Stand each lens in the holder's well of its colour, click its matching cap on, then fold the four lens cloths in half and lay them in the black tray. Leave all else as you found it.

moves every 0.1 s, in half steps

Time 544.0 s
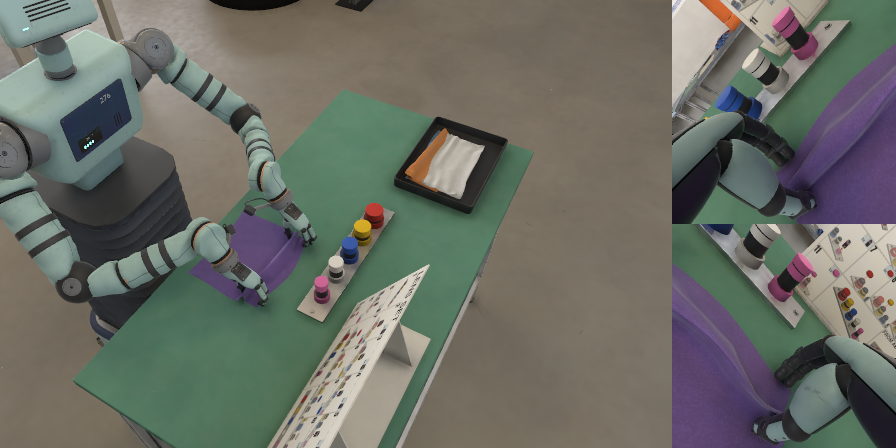C549 R449769425500600500587500450041t512510604i518563605m503564605e359735411 L475768468500600500414500550037t513490605i518442606m503440605e434734551

Rt501505500i500495500m500495500 Lt500495500i500506500m500505500
Rt501506500i500495500m500495500 Lt500494500i500506500m500505500
Ri500494500m500495500 Lt500494500i500506500m500505500
Rt500505500i500493499m500495500 Lt500494500i500507500m500505500
R497502501500500500500t500505500i500492499m500495500 Lt500493500i500507500m500505500
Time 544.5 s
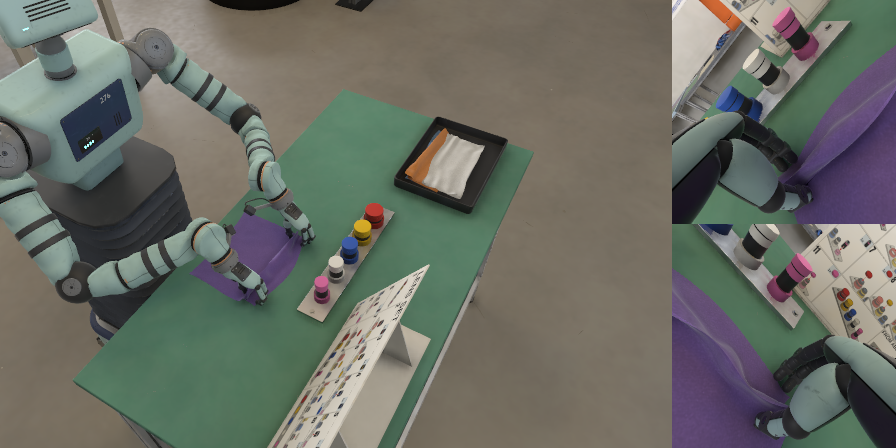C549 R450769425501600500587499450033t513513604i518560606m503557605e359735411 L475768468500600500414500550024t513484605i518448606m503447606e434733551

Rt500505500m500495500 Lt500494500i500508499m500506500
Ri500494500m500495500 Lt500494500i500510499m500506500
Rt500505500i500496500m500495500 Lt500494500i500509499m500506500
Rt500506500i500496500m500495500 Lt500493500i500507499m500506500
Ri499495500m500495500 Lt500492499i500506498m500506499
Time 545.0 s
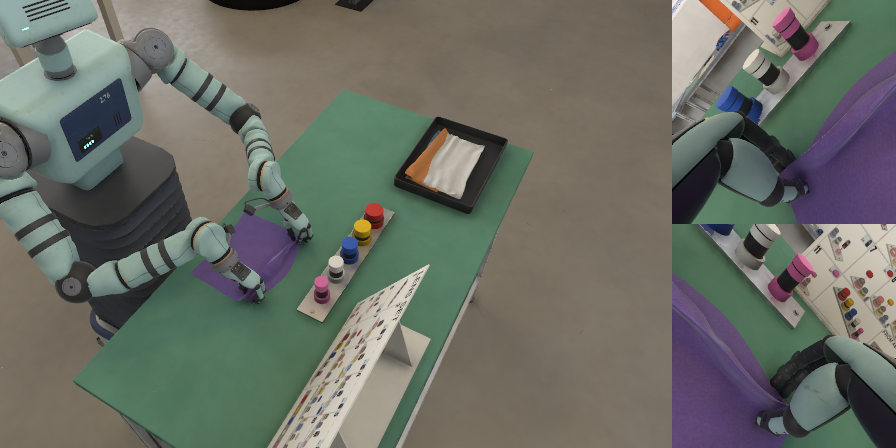C549 R449768425500600500587500450022t512515605i518551605m503550605e359735411 L475768468500600500414501550007t513477605i518459605m503455606e434733551

Rt500504500i500495500m500495500 Lt500492499m500506499
Rt501502500i500495500m500495500 Lt500492499m500506499
Ri500494500m500495500 Lt500495499i499500500m500501500
Ri500494500m500495500 Lt501491498i499504499m500501499
Ri500494500m500494500 Lt501487496i499507497m500502498
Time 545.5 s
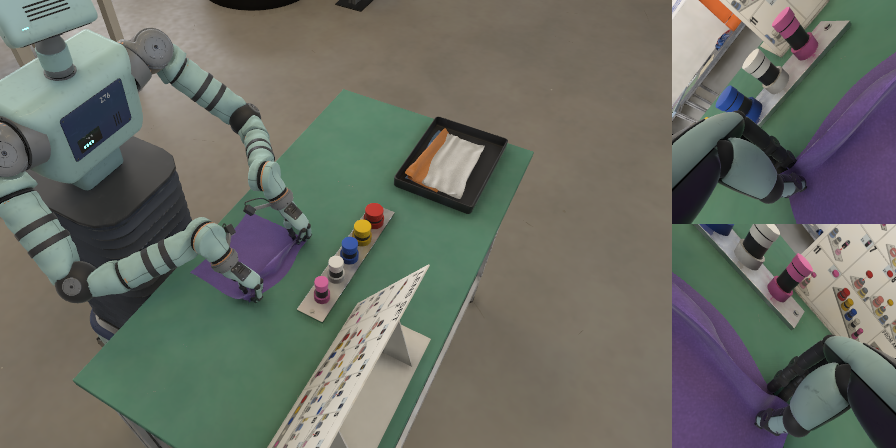C549 R449768425501600500587499450016t512515605i518545606m503543606e359735411 L475768468500600500414500550000t513473605i517461605m503460605e434733551

Ri500493498m500494500
Rt500509499i499495498m500499499
Rt501513498i499495498m501499498
Rt501517497i499495498m501498498
Ri499495498
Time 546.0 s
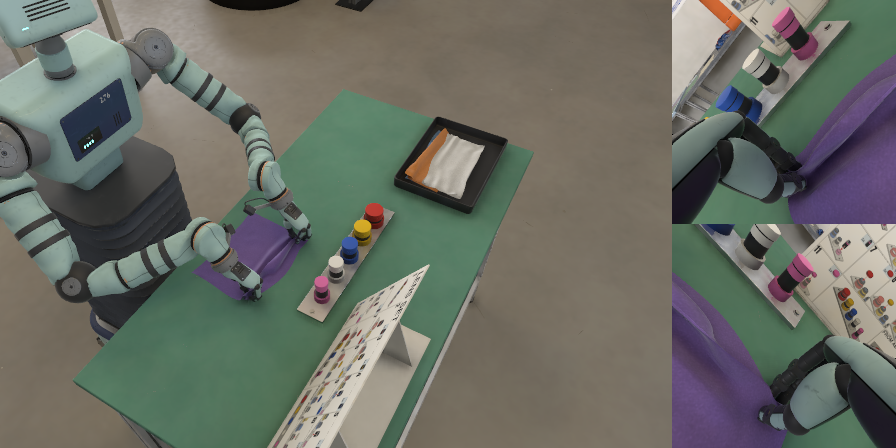C549 R449769425500600500587500450004t513522604i517538604m504539604e359735411 L475768468500600500414500550000t513473605i518462604m503461604e434734551

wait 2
Rt501510498i500497499m500498500
hold
Ri500496499
Rt501511498i500495498m500497499
R499502497
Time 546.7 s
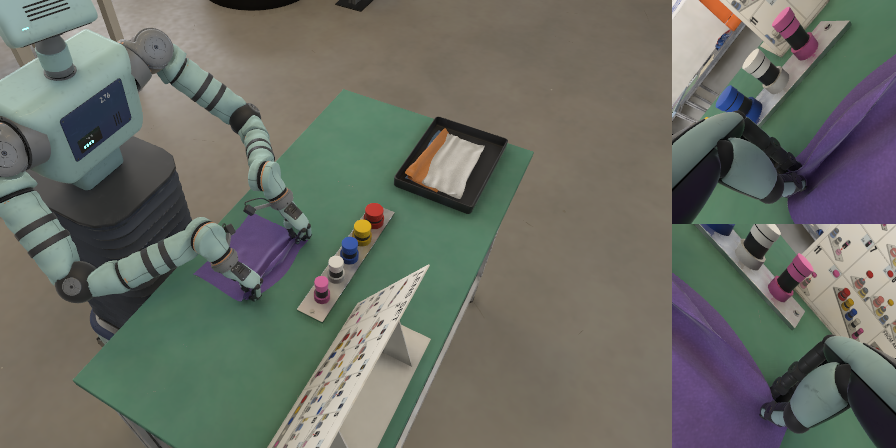C549 R449768425501600500587500450002t512523605i518536603m504538605e359735411 L475768468500600500414500550000t513473605i518462604m503461604e434733551

Rt501512497
Rt501513497i499496498m500497499
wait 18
R499500497
R498498499498502499500 L497496501499500497500
R498494499497502496500 L497492501
R496490500497500496500 L496486503497500496500
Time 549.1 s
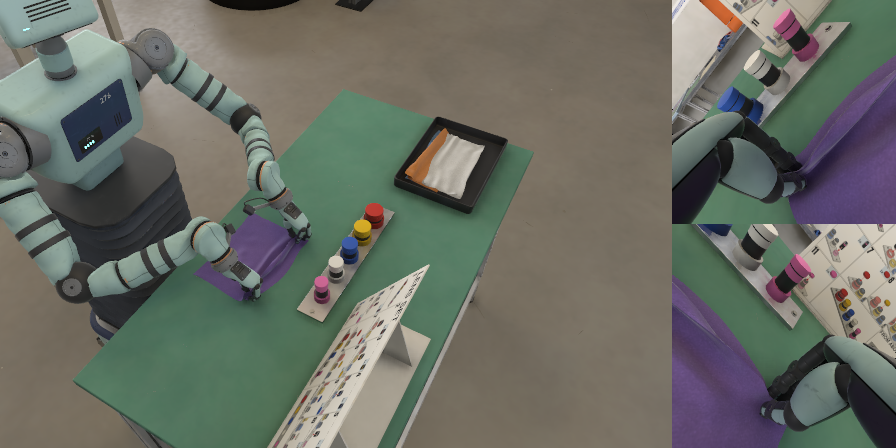C549 R449768425501600499586498449001t513524605i518537604m503538605e359735411 L475768468501600499414501550000t513473605i518462604m503461604e434734551

R492484503498500495500 L494482504497500496500
R490480506496500494500 L490480506496500494500
R489478508495500493500e495498493 L489478508496498494500
R489478508495498493500 L487478509495498493500
R488478507495498491500 L485478508495500491500
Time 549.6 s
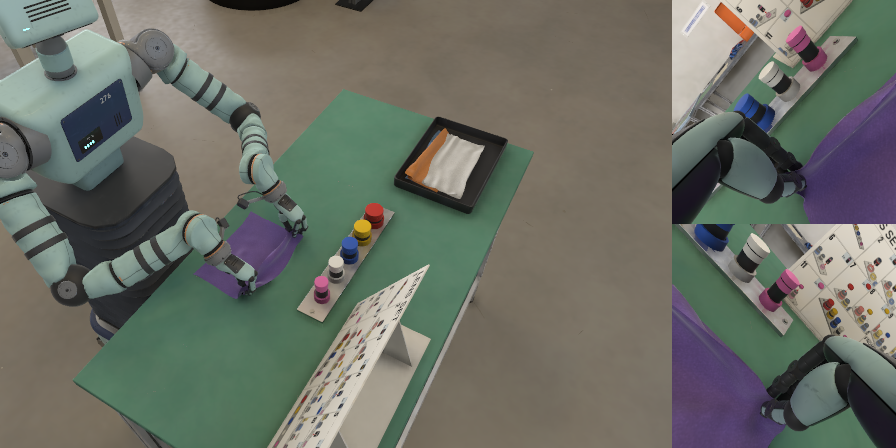C549 R447763426508600495586491450001t513524605i518537604m503538605e357735410 L473763469508600495413509549000t513473605i518462604m503461604e433735554

R485478508494500490500 L484478510495500488500
R484478510494500490500 L483480512495500488500
R483478512494498490500 L481480511494500490500
R483482512495498488500 L481482511494498490500
R482486509495500488500 L480482513495498488500
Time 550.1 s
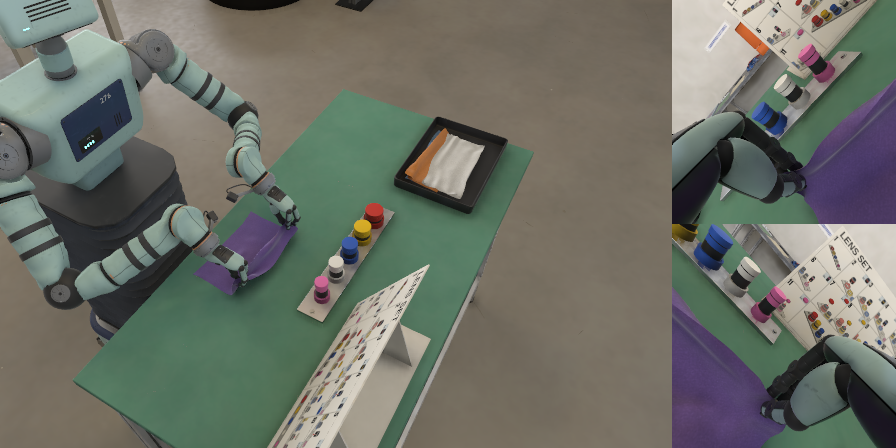C549 R443758429519598490585479452001t513524605i518537604m503538605e352738409 L469758472518598490415521548000t513473605i518462604m503461604e431737559

R480488510492500489500 L478486514495498488500
R479490512492498489500 L476490513493498488500e490506520
R480492513493498488500 L476494513493498488500
R480494513495498488500 L476494513493500488500
R479498512495498488500 L478496514494500490500
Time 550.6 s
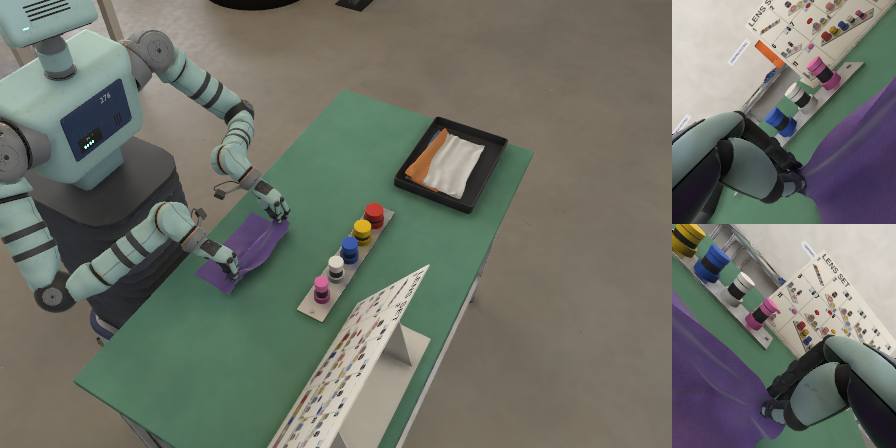C549 R439756431529594484583467455000t513524605i518537604m503538605e346740408 L463756475530594484417534545000t513473605i518462604m503461604e427740565

R480500510494500490500 L480500513494498490500
R482504509494500490500 L480506513495498488500
R483508512494498490500 L480508513495498491500
R484512510495498491500e483502494 L480510510495498491500
R484512510495498491500e485500495 L482512509495498491500
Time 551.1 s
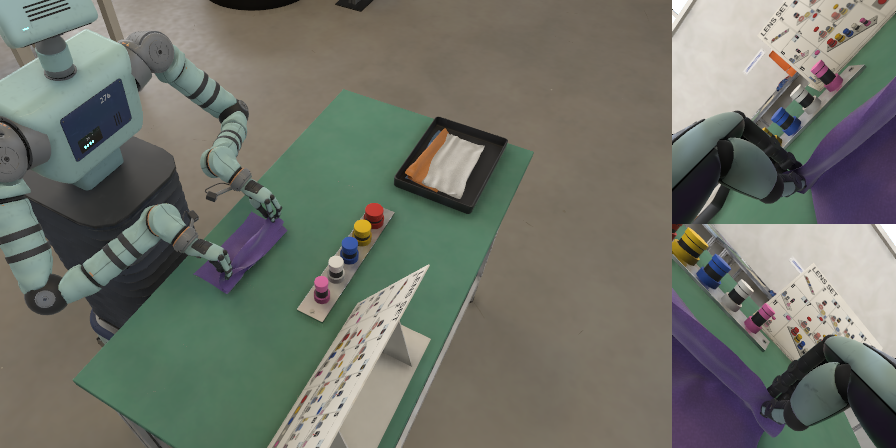C549 R434759434538590480580457458000t513524605i518537604m503538605e340742408 L458758478538590480420543542000t513473605i518462604m503461604e422743570

R485512508495500491500e484504497 L484512510495500491500
R487510509496500494500e485504499 L484512510497500492500
R488510507496498494500e487504500 L485512508496500494500
R488512505496498494500 L486512506495500496500
R488514505498500495500 L488512505497500496500
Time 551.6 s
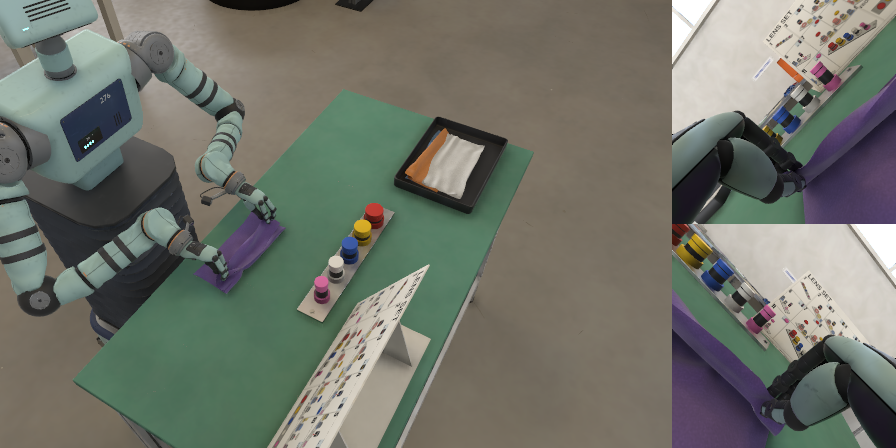C549 R431763436544587477577450460000t513524605i518537604m503538605e336743408 L454762480544587477423549540000t513473605i518462604m503461604e418745574

R490510506498500495500 L490510506498500495500
R490510506 L490510506498498495500
R491508505497500496500 L490510506497498496500
R495504502 L494506504
R497502501 L496502503
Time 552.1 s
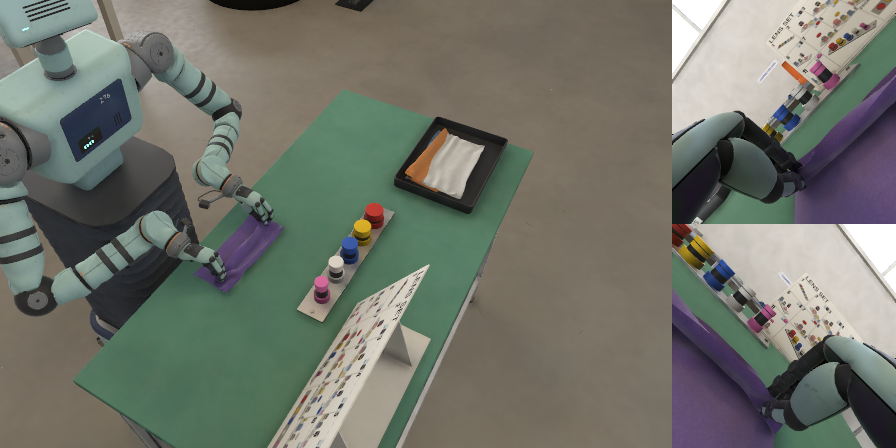C549 R430765437547585476575447461000t513525604i518537604m503538605e333744409 L453765481547585476424552539000t513473605i518462604m503461604e416746575

hold
L497498501501500498500
R497498501
hold
hold
R500496500 L496496503
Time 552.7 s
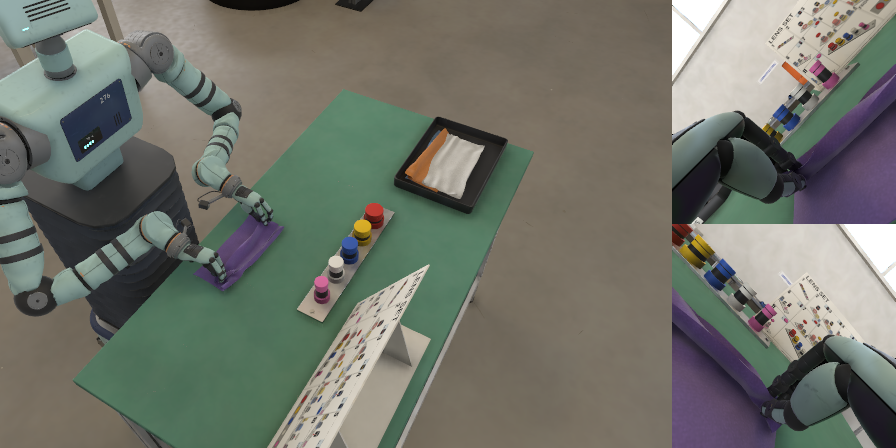C549 R430765437547585476575447461000t513525604i518537604m503538605e333744409 L452765481547585476424553539000t513473605i518462604m503461604e415746575

L494496504
R502498501t501510498i500499499m500500499 L494498504t501490497i499502499m500499500
Rt500508499i500505501m500506500 L494498504t500493499i500494501m500495501
R500496500t500501500i500514502m500512501 L496496503t500501500i500487502m500489501
Rt500499500i500513501m501515500 Lt500503500i500484501m500488501
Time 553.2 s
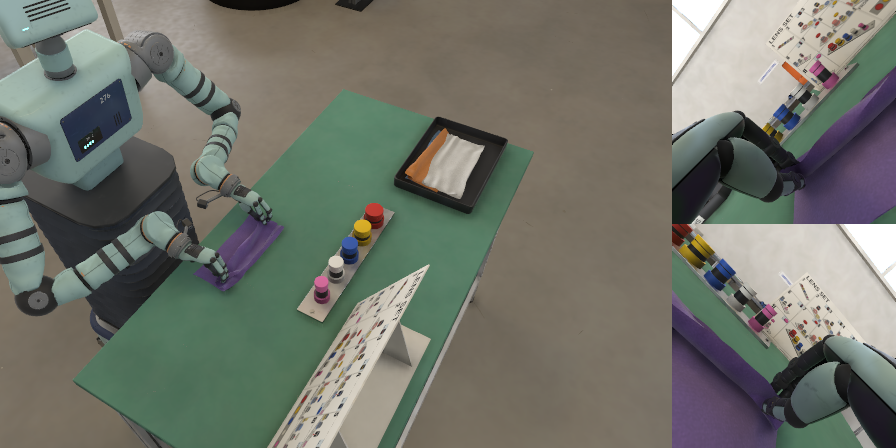C549 R430765436547585476575447461002t513528604i518543605m503543605e334744409 L451765482547585476424553539001t512471605i518459605m503457605e414746576

R497496501i500514500m501512499 Lt500505500i500485500m500489501
R497496501i500507500m500506499 Lt500503500i500490499
Ri500503500m500502500 Li500497499m500497500
Rt500497500i500502500m500502500 Lt500501500i500499500m500498500
Rt500495500i500503500m500504500 L498494499t500504500i500498500m500496500
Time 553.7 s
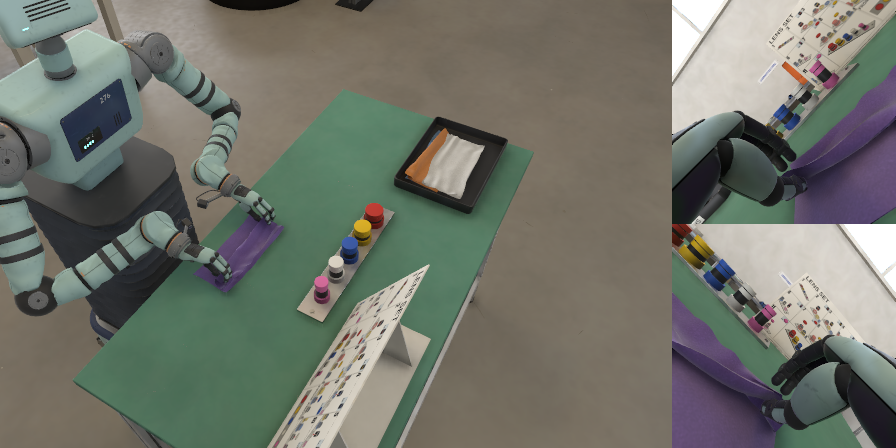C549 R430765436547585476575447461017t513525604i518555605m503554605e334744409 L451765482547585476424553539017t513475604i518445605m503446605e415746576

R498494499t500497500i500502500m500502500 L498492499t500503500i500498500m500498500
R498492499t500494500i500505500m500505500 L499492502t500506500i500495500m500494500e509496500
R499492502t500497500i500502500m500503500 L499492502t500502500i500498500m500498500e508494502
R499492502t500495500i500505500m500506500 Lt500506500i500494500m500494500
R497492501t500496500 L497494501i500496500
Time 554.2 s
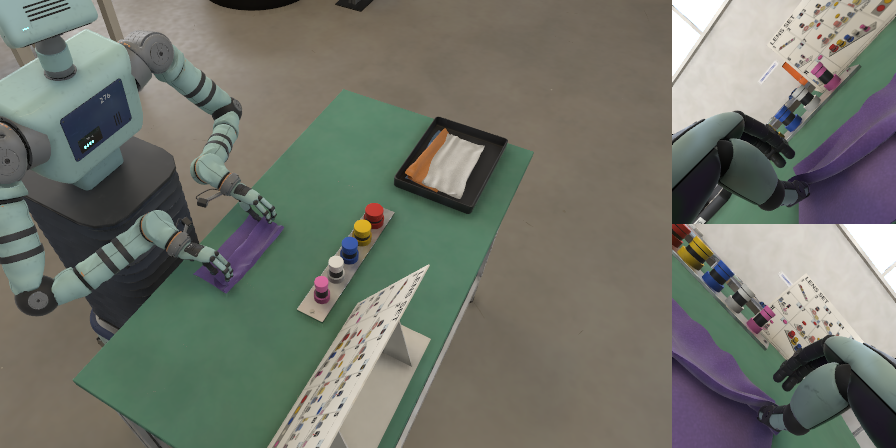C549 R430764436547585476576447461028t513519604i518559605m503560605e334744409 L452764482547585476424553539027t512480604i518441605m503441605e416746576

R497492501 L497492501
R500492500 L498492499501500503500
R500490500503500504500 L500490500502502505500
R500486500504500506500 L500486500504502506500
R499484502505502509500 L499484502505500509500
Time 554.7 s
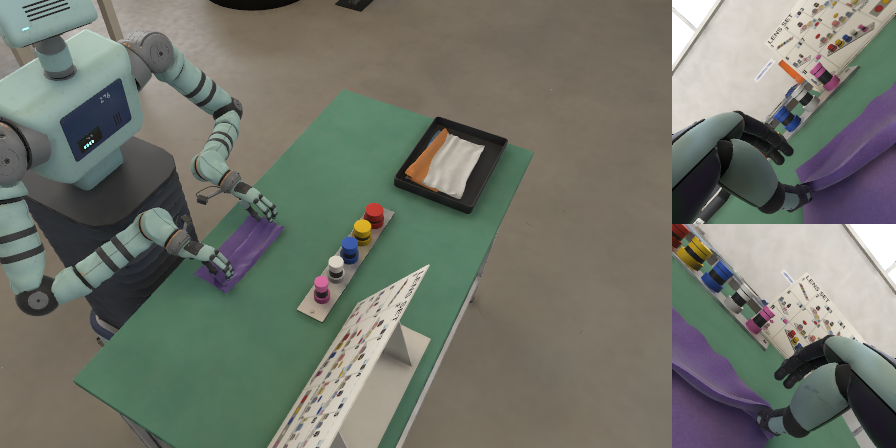C549 R430762436545587477577450460034t513516604i518562605m503563605e334744409 L452762481544587477423549540034t512484604i518437605m503437605e416745575

R500482500505502509500e514498503 L500480500505500509500
R500480500505502512500e517498502 L500480500505502509500
R501480498507502512500e518500504 L501480498505502512500
R504480500508502515500e521500508 L505480498508502515500
R508480497509502518500 L509480495512504517500
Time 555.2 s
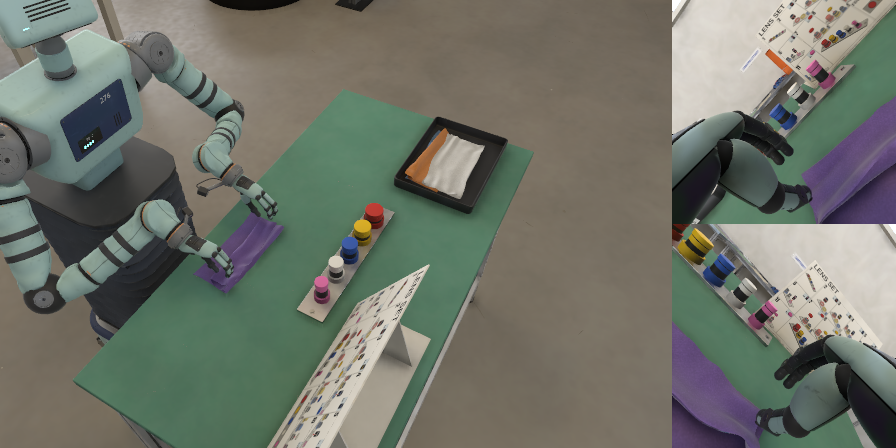C549 R431758436534592482581462456034t513516604i518562605m503563605e339744410 L452757481533592482419538544034t512484604i518437605m503437605e418745572

R510480494512504521500 L512480493515504520500
R511484492514504522500t500501500 L515484492515502525500t500499500i500501500m500501500
R511490492515504525500m500499500 L518488486515502525500e525490459
R508494493515504525500t500502500i500499500m500498500 L520494485515504525500
R506498496514502522500t500504500i500498500m500499500 L520498485514504522500t501495499i500503499m500501499
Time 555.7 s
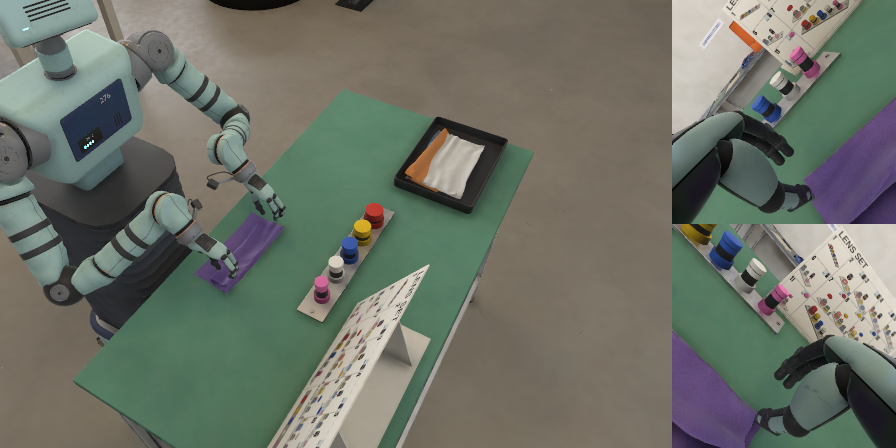C549 R433755434512599494585487450033t513517604i518562605m503562605e348744416 L456755479511599494414513550033t512483604i518438605m503438605e424743562

R504502497511502519500t500501500m500498500 L520502487511502519500t500499500i500501500m501500500
R501502498507502512500t500503500i500498500m500499500 L513502491507500512500t501496500i500503500m500502500
R501500498505502507500t500499500i499500500 L507500495505500507500t500501500i500499500m500501500
R498498499503500504500i500501500 Lt500501500m500501500
R497496501i500501500 Li500499500
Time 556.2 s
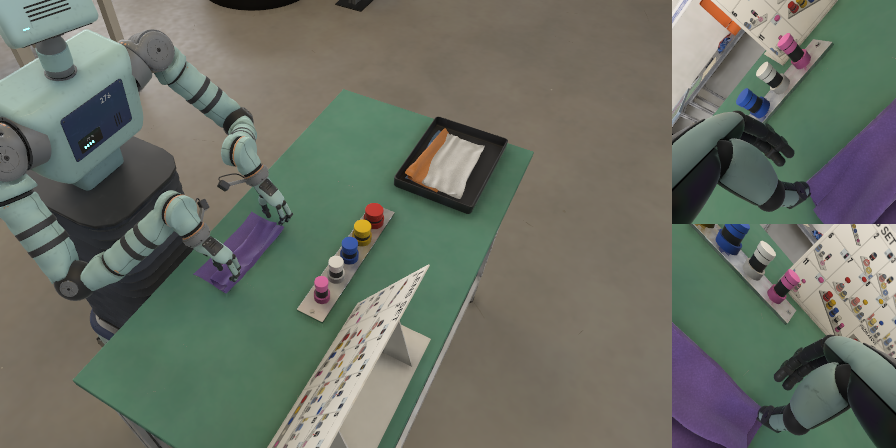C549 R434757434500600500586500448029t513519604i517560605m504561605e351744419 L460756476500600500414500551029t513481604i518440605m503439605e427741556

hold
hold
R500500500498500499500 L497500501499500497500
R502504501497500496500 L496506500496500494500
R504510500494502490500 L493512501492500489500
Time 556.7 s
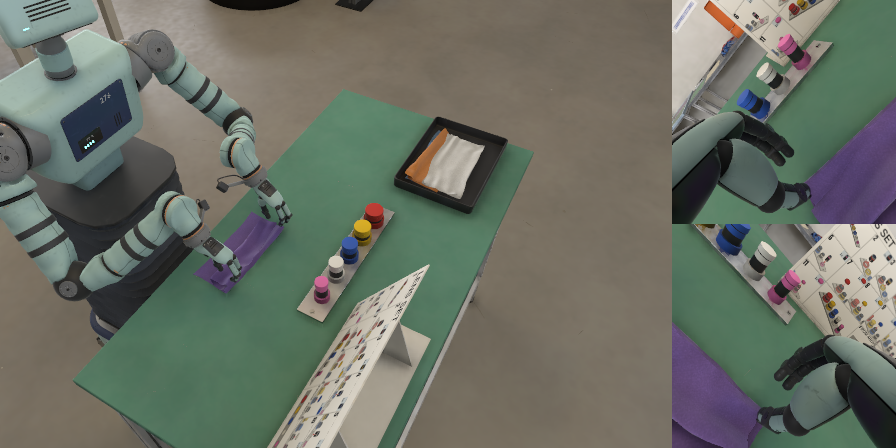C549 R434758434502600499586497448030t513518604i518561605m504561605e351744419 L459757476503600498414504551030t513482604i518439605m504439605e426741557

R504514500491502487500 L490518502490500484500
R506518501492500485500 L489524504489500481500
R506520501492498485500e485494480 L490524502488500483500
R507518499492500485500e487494480 L491520500491500487500
R505516498491500487500 L493518501494500490500
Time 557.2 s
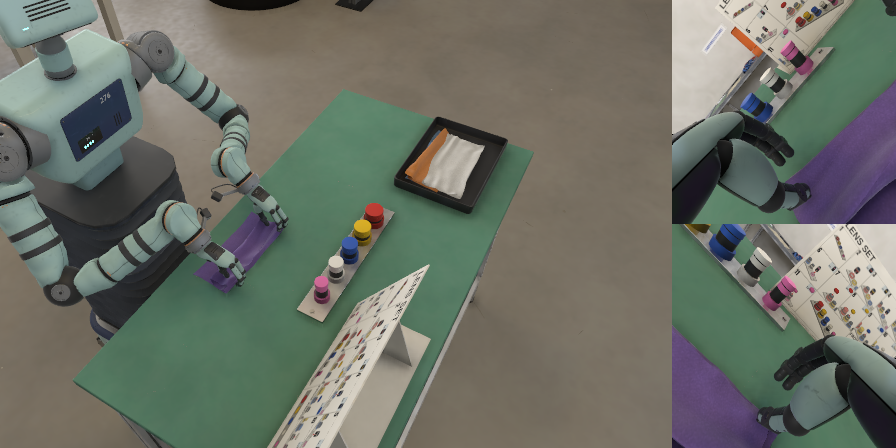C549 R437763434516598490584481449030t513518604i518561605m504561605e347744415 L458764476518598490416521550030t513482604i518439605m504439605e422744564

R503514499494500490500 L496514500
R500512500 L497510501
R499510502 L499508502
R499508502 L499506502
R499506502 L497504501
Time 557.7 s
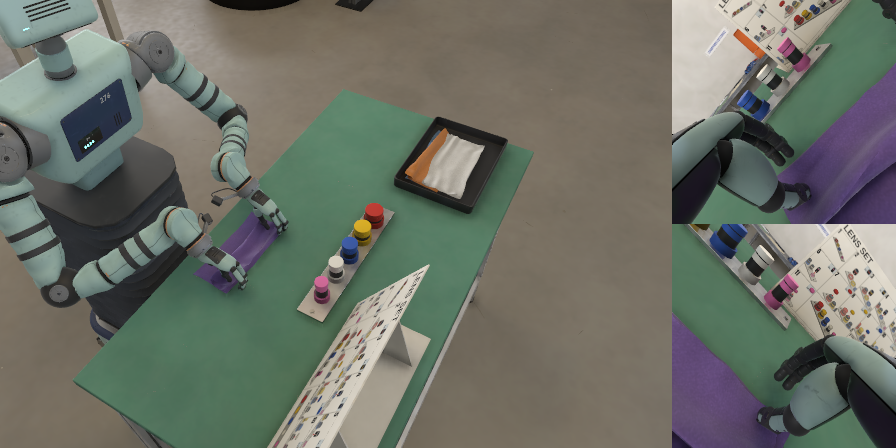C549 R438767433519598489583478449030t513518604i518561605m504561605e346744414 L458767476519598489416522550030t513482604i518439605m504439605e421744566

R497506501 L497502501
R497504501
hold
R500504500t500498500 Lt500502501
R498504499 L498500499
R495502502 L497500501t500503501
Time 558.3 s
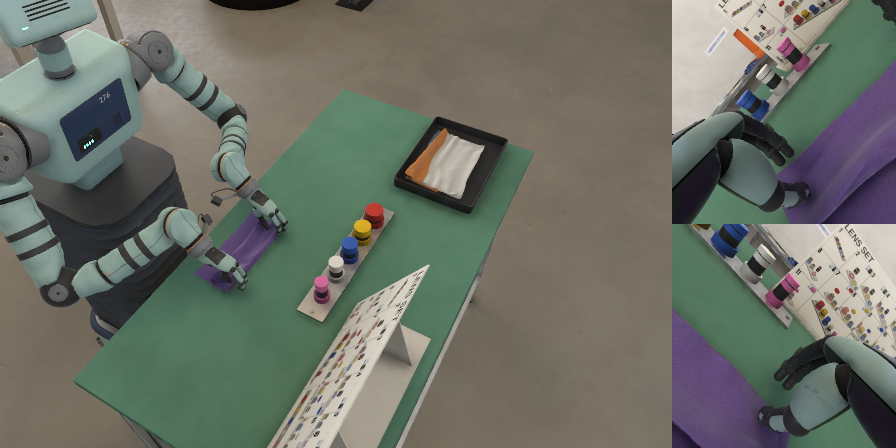C549 R437767434519598489583478449029t513519604i518561605m504561605e345744414 L457767477519598489416522550029t512481604i518439605m504439605e421744566

R494502504t500497501 L495500502
R493502505 L494500504
R490502506t500494501 L492500503t500505501
R488502507 L491500505
R485500508t500491502 L490500506t501506501
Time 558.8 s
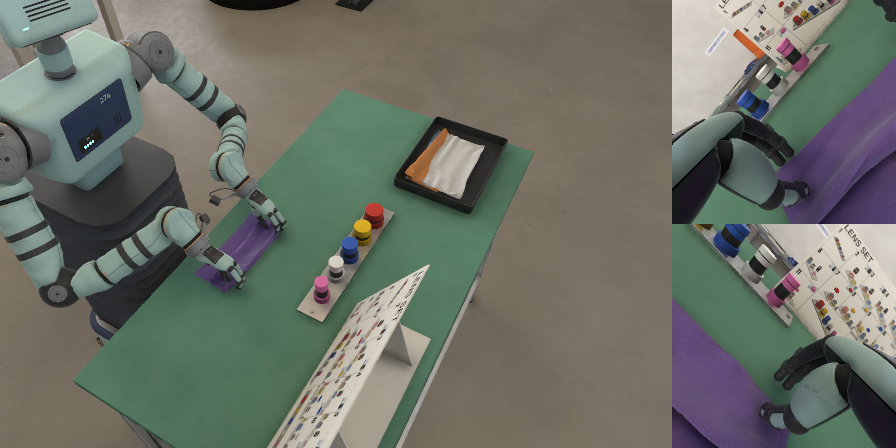C549 R436768435519598489583478449026t513522604i518561605m504561605e344745415 L456767477519598489416522550028t512480604i518439605m504439605e420745567

R485500508t500490502 L488500505t501507500
R484502510 L488500505
R482502509t499490501 L488500505t500508500
R482502509t499489501 L490500506
R484502510t499488501 L488500505
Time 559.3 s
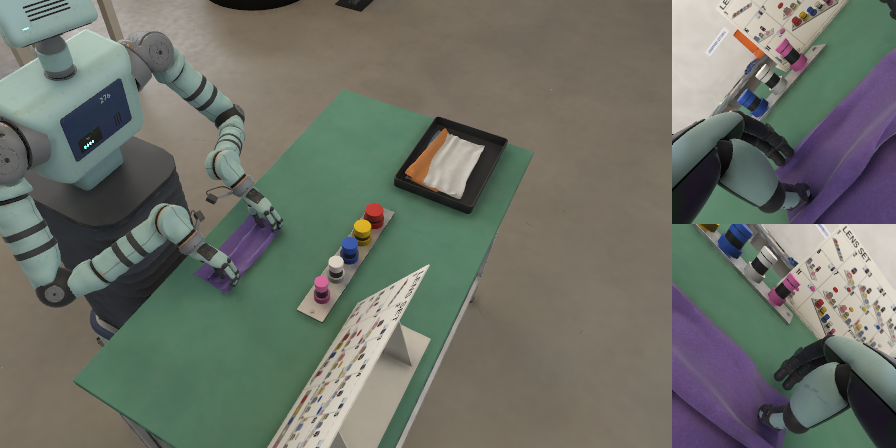C549 R432767437519598489583478449028t513520604i518561605m504561605e341747416 L454767478519598489416522550031t513482604i518439605m504439605e418746568

R485504508 L488500505t500506501
R485504508t499488501 L488500505
R485504508e491500496 L490502506
R485504508 L490502506
R488504507t499488500 L491502505t499505501
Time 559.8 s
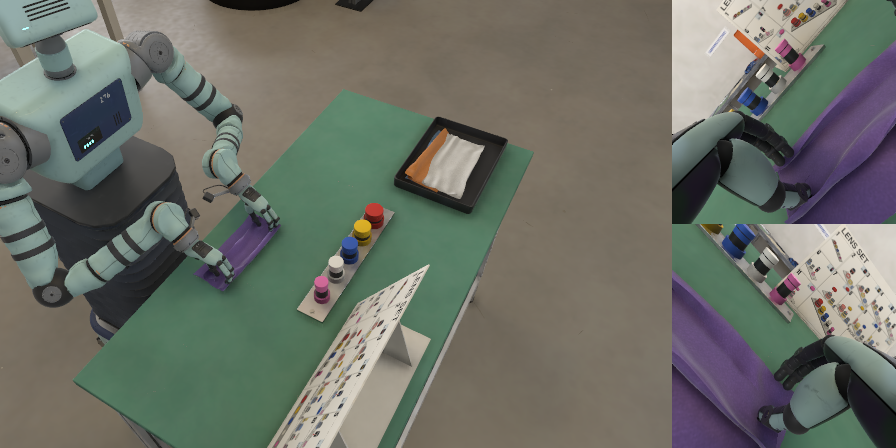C549 R429767438519598489583478449029t513519605i518561605m504561605e339748416 L451767480519598489416522550031t513482604i518439605m504439605e417747569

R490504506t499488500 L492502503
R491504505t500487500 L494500504
R492504503 L494500504
R494504504
Rt500499501i500498500 Lt499506500
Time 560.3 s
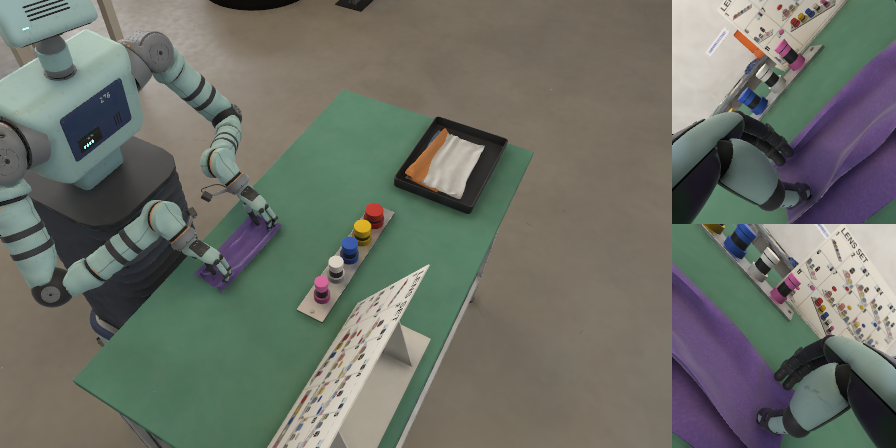C549 R427767439519598489583478449031t513517604i518561605m504561605e338748417 L450767480519598489416522550030t513482605i518439605m504439605e416747569

Rt500506500i500496500m500498500 L497502501
Rt501509499i500494499
Rm500497500
Rt501505499 Lt500506501
Rt500501500m500498500
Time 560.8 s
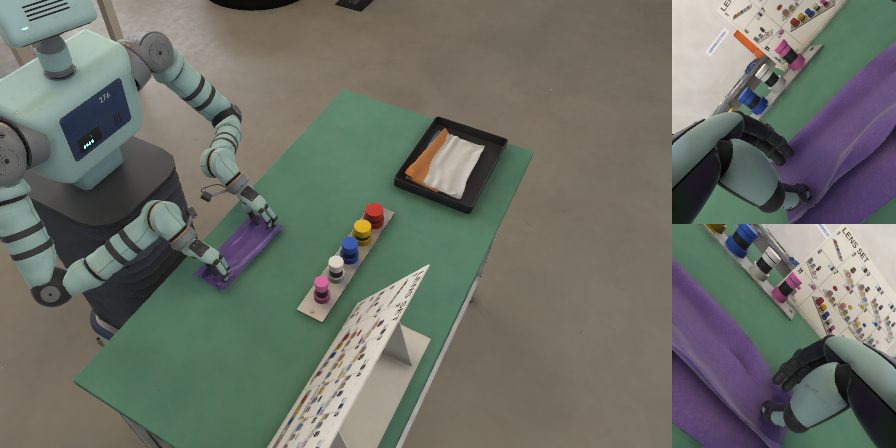C549 R427768440519598489583478449019t513525603i518555604m504558605e338748417 L450767480519598489416522550031t512483604i518439605m504439605e416747569

Rt500498501i500500501
Rt500497501i500501501
R500498500 L497500501
R500496500m500499500 L497498501
R500490500 L497494501t500505500e508494502
R498484499 L498488499t500504500e511494501
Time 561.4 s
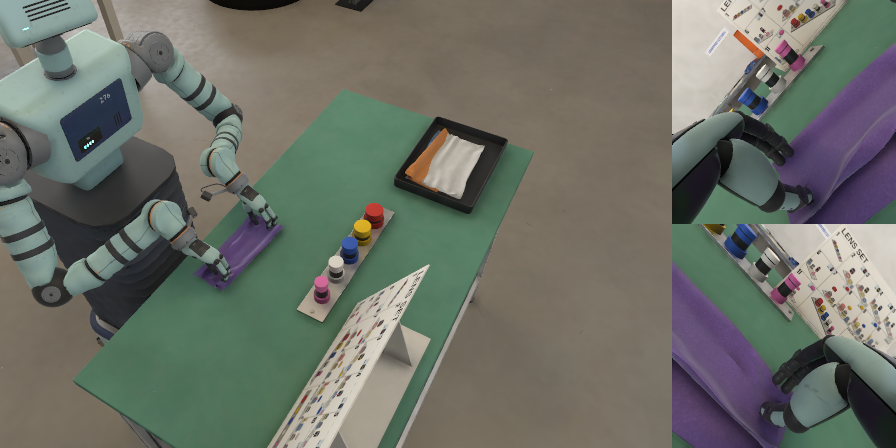C549 R427767439519598489583478449020t513523604i518556605m504556605e338748417 L450766480519598489416522550035t512487605i518439605m504439605e417747569

R498480499 L500482500t500501500e506498496
R500480500 L502480501t500496499
R503478499t500498500i500501500m500501500 L501480498500502500500t500495499
R504478495502500505500t500497500i500502500m500502500 L504480497501502503500t500495499
R509482491506502510500t500496500i500504500m500504500 L511482496504500506500t500496500i500502500m500501500
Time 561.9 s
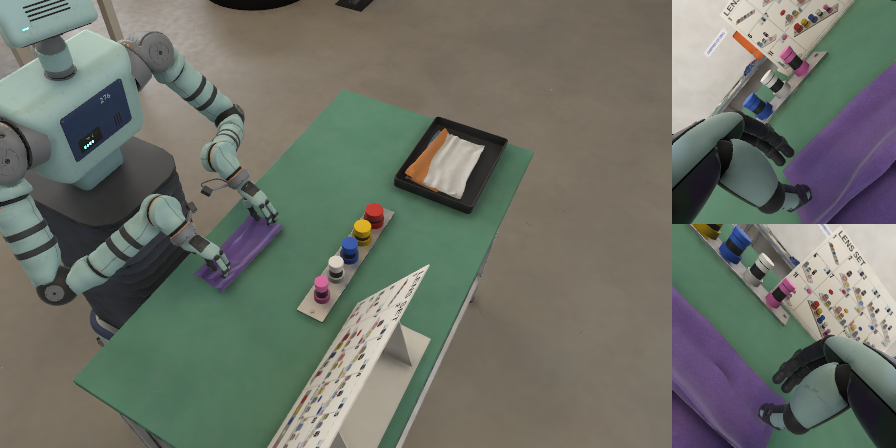C549 R428762438516598490584481449024t513521604i518557605m504557605e340748418 L451762480517598489416520551031t512483604i518439605m504439605e418746568

R512484488511502514500i500503500 L517484493506500510500t500499500i500501500
R516486486512502517500 L520486490508502511500t500498500i500502500
R515486487510502516500 L523488489511504514500t501494499i500504499m500503499
R510490489507504512500 L522488491509502513500t500499500i500499500m500500501
R505492494505502509500 L520488492507502512500i500499500m500500501
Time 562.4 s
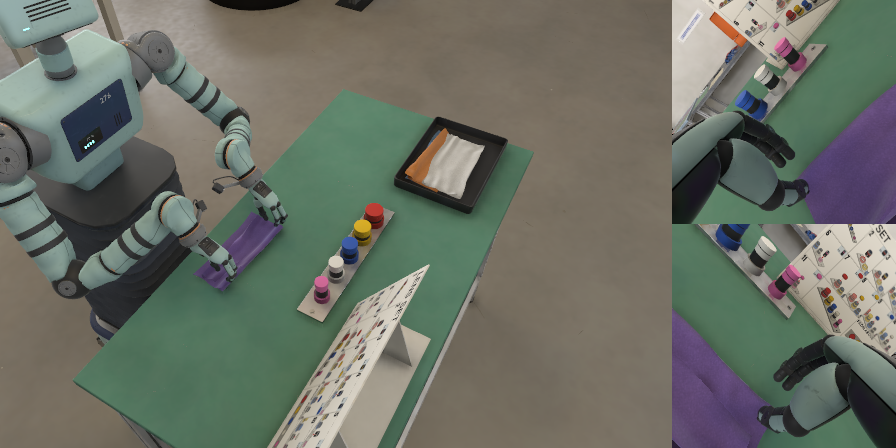C549 R432759435502600499584498446028t513519604i518560605m504560605e348747422 L457759477505600497416506553025t513479604i518442605m504441605e423743561

R501494498 L512490495505502509500m500499501
L505494498504502506500
hold
L500496500t500501500
hold
hold
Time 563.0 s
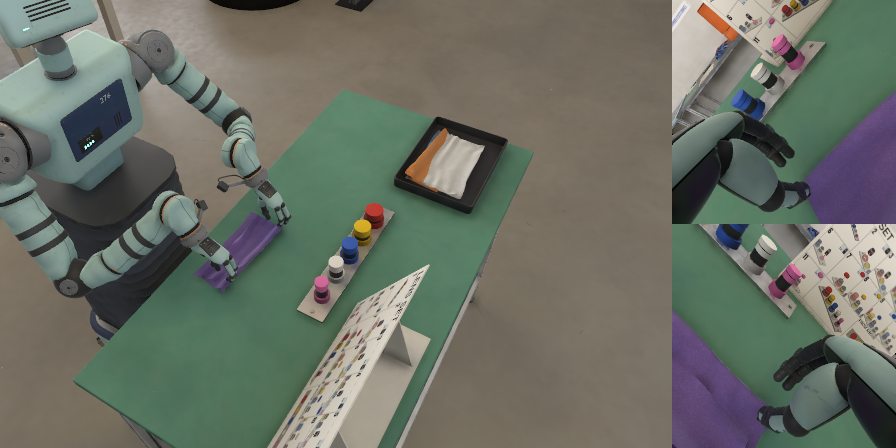C549 R432759435501600499584498446028t513519604i518560605m504560605e349747422 L459758477501600499416501555028t513481604i518441605m504440606e426742558

R497502501 L497502501
R497506501e498496490 L497506501
R498512499 L497514501499500497500
R498518499t500499500i500501500m500501500 L498520499
R498524499 L498522499
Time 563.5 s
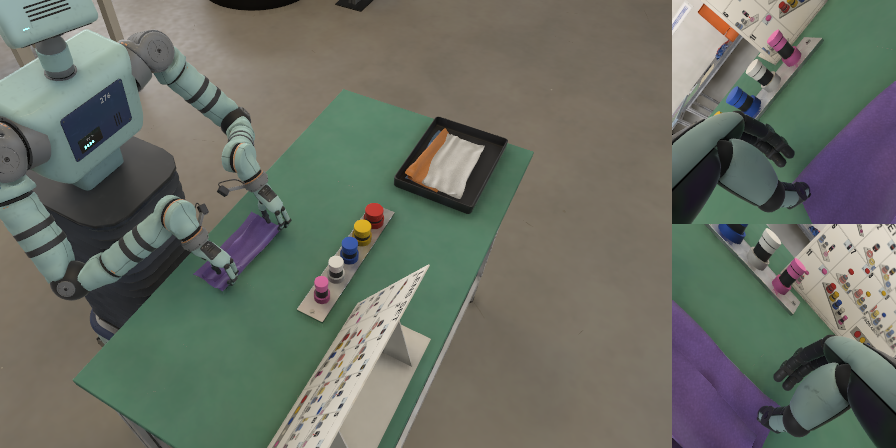C549 R432763435501600499584498446029t513519604i518560605m504560605e348747421 L459763476502600499416502555028t513481604i518441605m504440606e425742559

R498524499 L497522501498500499500m500501499
R498518499 L497520501t500499500
R497514501 L497516501
R499510502 L497510501
R499508502 L497506501m500499500
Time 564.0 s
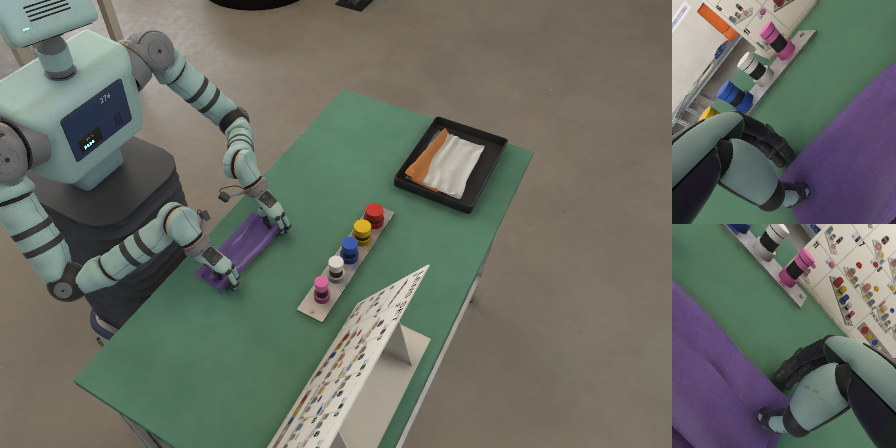C549 R432768435501600499584498446030t513518604i518561605m504561605e346747420 L459768477502600498416503555027t513480604i518441605m504442605e423743561

R497504501 L497504501
R498502499 L500502500
Rt500499501 L500500500
Rt500501501i500497500m500498500 Lt500498500i500502500m500502500
R501502498t500503501i500495500m500496500 Lt500496500i500504500m500504500
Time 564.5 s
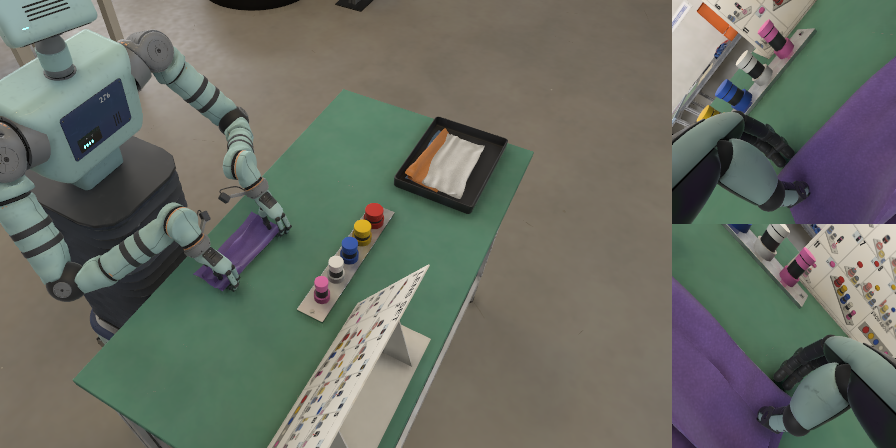C549 R432768435501600499584499446029t513518604i518560605m504560605e346747420 L459768477502600498416503555026t513480604i518442605m504441605e423744561

R502502496t500504500m500496500
R504502497t500505500i500495500m500496500 Lt500496500i500504500m500504500
R504502495t500504500i500495500m500496500 Lt500496500i500504500m500504500
R504502495t500501500i500495500m500496500 Lt500496500i500504500m500504500
R504502495i500495500m500496500 Lt500495500i500504500m500504500
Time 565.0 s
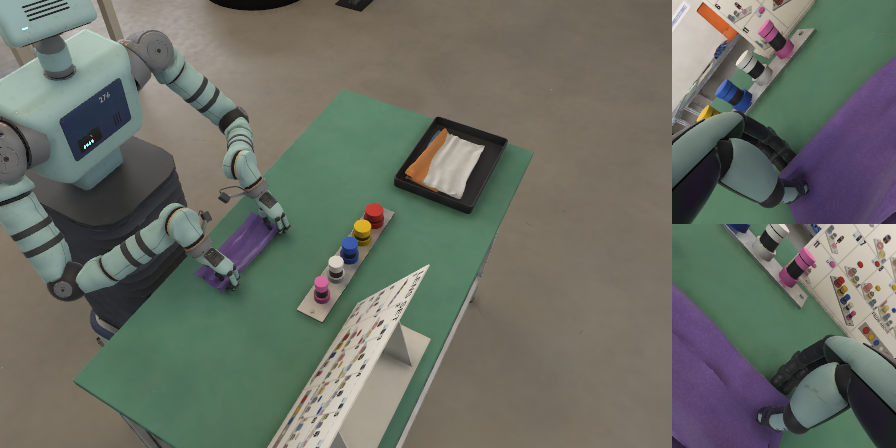C549 R433768434501600500584499446023t513517605i518552605m504554605e347747420 L458768477502600498416503555017t513477605i518448605m504447605e423744561

Ri500495500m500496500 Lt500495500i500504500m500504500
R502502496i500495500m500496500 Lt500494500i500504500m500504500
R504502495i500494500m500495500 Lt500494499i500504500m500504500
R504502495i500494500m500495500 Lt500493499i500505500m500504500
R504502495i500494499m500495500 Lt500493499i500505500m500504500
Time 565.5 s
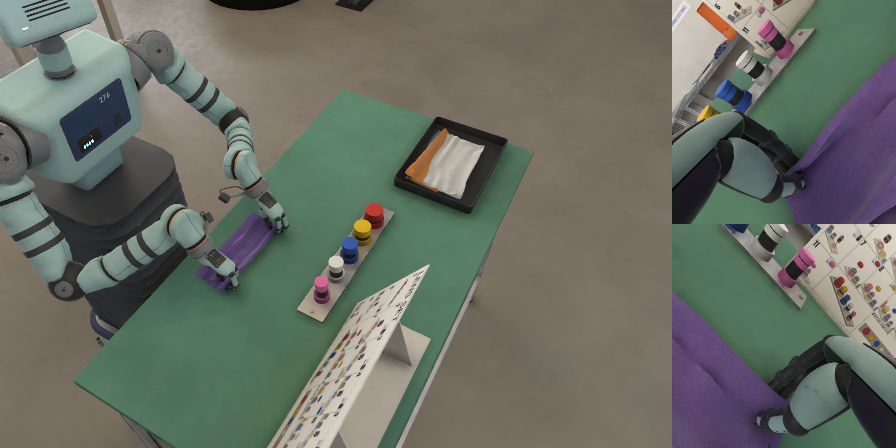C549 R434768434501600500584499446018t512515605i518545606m504548605e347746419 L459768477502600498416503555006t513472605i518453605m504453605e423744561

Ri500494498m500495500 Lt500495500i500505500m500505500
R501502498i500495498m500495500 Lt500495500i500506499m500505500
Ri500497499m500495500 Lt500499500i500506499m500506500
Rm500495500 Li500506498m500506499
Rm500495500 Lt500496499i500502500m500502499
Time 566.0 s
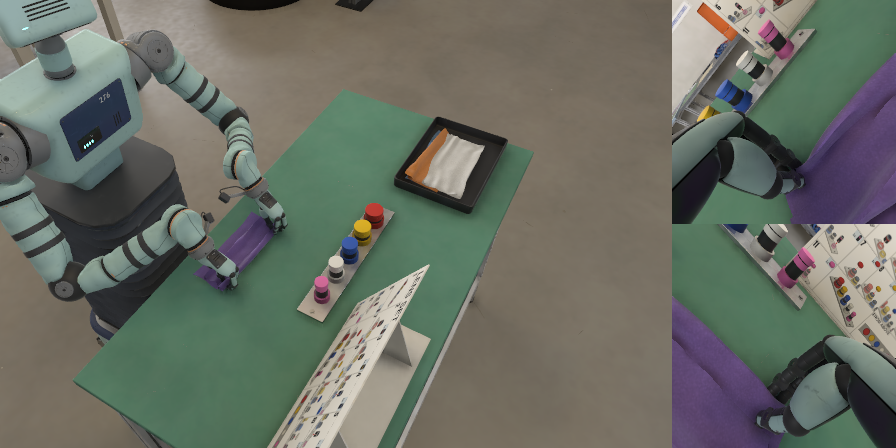C549 R434768433501600500584499446012t512515605i518539604m504541605e348746419 L459768477502600498416503555000t513471605i518458605m503458606e423744561

Lt501491498i499504499m500502498
Lt501486496i499506498m500503498
Rt501511499i500502501m500499499 Lm500504498
Rt501515498i499499500m500498499 Lt501486496i499507497m501505498
Rt501517497i499497499m500498498
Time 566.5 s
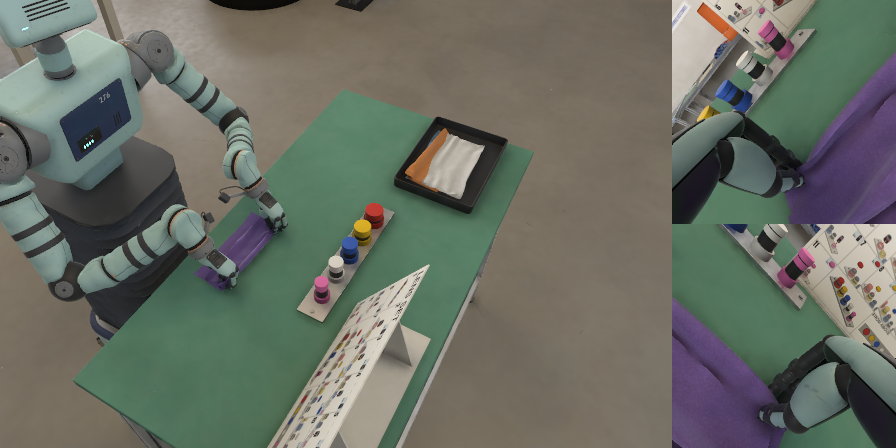C549 R434768433501600500584499446004t513522605i518540605m503537605e348746419 L459768477502600498416503555000t513469605i518458606m503457606e423744561

Rt501514497i499495498m500497499
Ri500495498
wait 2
Rt500510498
Ri499495498
R498500499 L500498500
R498498499 L500496500501498498500
R498494499t500511497i499494497 L500494500
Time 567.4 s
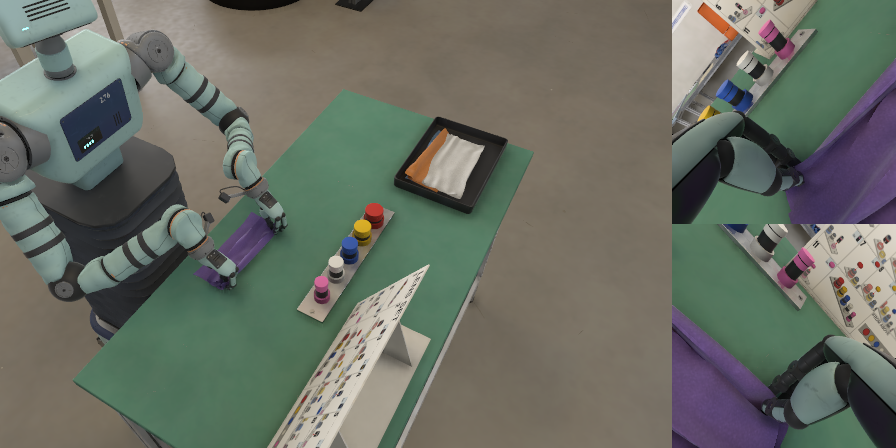C549 R434768433501600499584499446000t513526604i518539604m503538606e348746419 L459768477503600498416503554000t513468605i518457606m504457606e423744561

R498490499 L498490499
R497486501 L497486501498500499500
R497482501499500497500 L497482501e508494502
R497480501e503494493 L499482502
R497480501498498499500 L499480502499500497500
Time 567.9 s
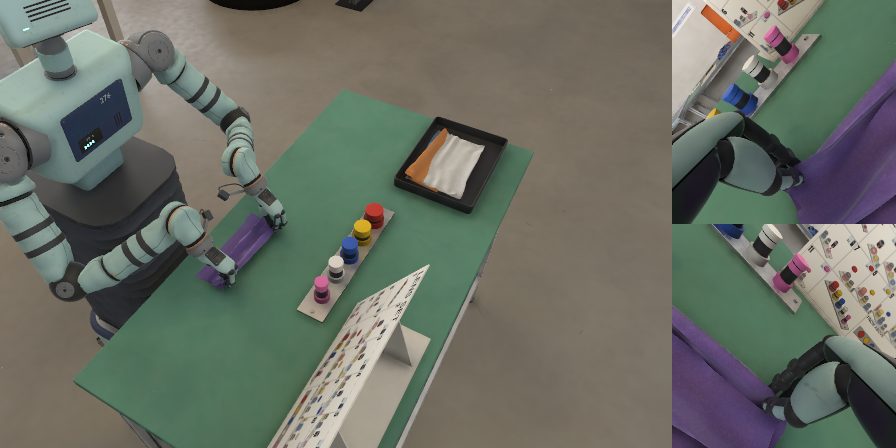C549 R434765433502600499584497446000t514528604i519539604m503538606e348746419 L459765476503600498416504554000t513468605i518457606m504458606e424743560

R498478499 L499478502499498497500
R498474499499500497500 L497476501
R500472500499500497500 L498472499499498497500
R500472500499498497500 L498470499
R499470502497498496500 L499470502499500497500
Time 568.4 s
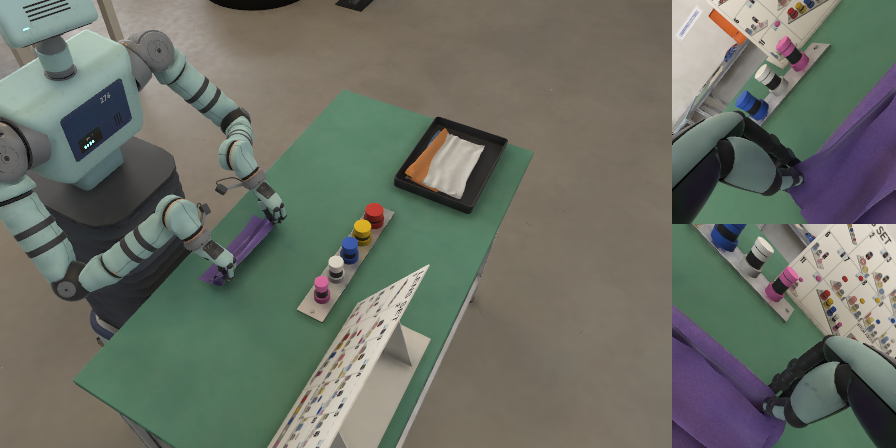C549 R435759433504600498585495447000t514528604i519539604m503538606e350745419 L459758476505600497415506553000t513468605i518457606m504458606e425742559

R498470499 L499470502497500496500
R498470499499500497500 L498470499497498496500
R500470500497498496500 L500470500499498497500
R500468500497498496500 L500468500499498497500
R501466498497498496500 L500466500497498496500
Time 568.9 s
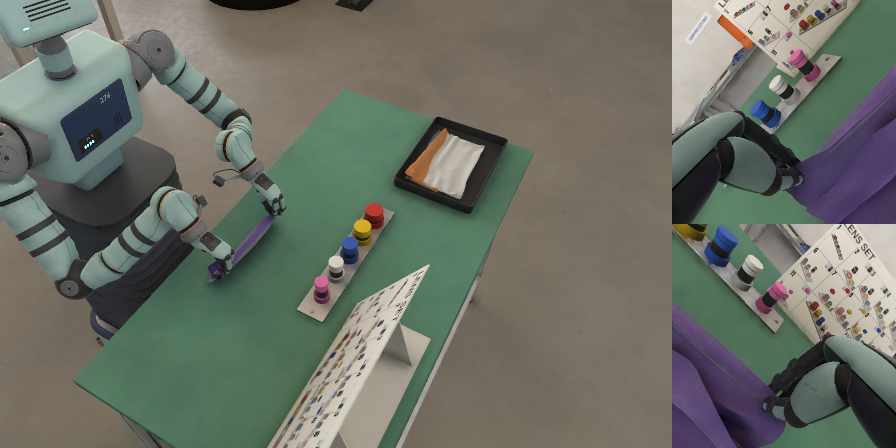C549 R435751433507600496585492448000t514528604i519539604m503538606e352744420 L459751476508600495415509551000t513468605i518457606m504458606e425742557

R503464499497498496500e514490494 L501466498498498495500
R503464499497498496500 L503464499498498495500
R503464499496498494500 L503464499496498494500
R503464499496498494500 L503464499e512490493
R504464497498500495500 L503464499497500496500
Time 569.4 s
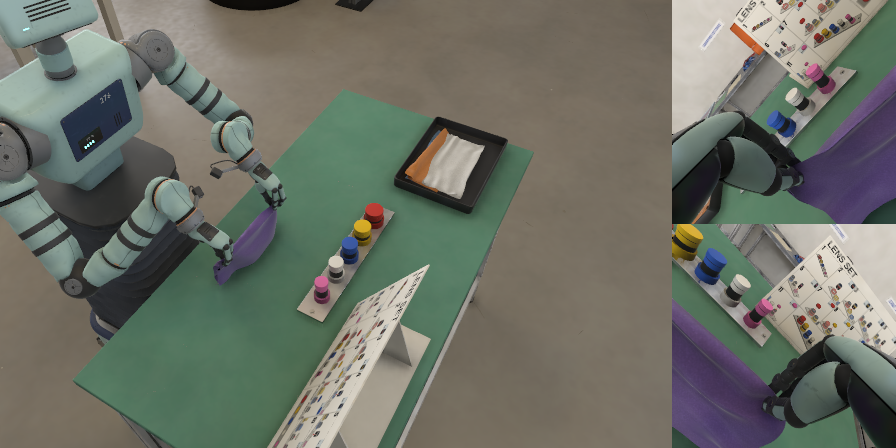C549 R436742432512599493586486450000t514528604i519539604m503538606e355742419 L461742476513599493414515550000t513468605i518457606m504458606e427740554

R506464496498500495500 L505464498496498494500
R508464497496498494500 L508464497496498494500
R510466494494498495500 L509464495496498494500
R512466493495498493500 L512466495497498492500
R515466492496498494500 L514466494495498491500
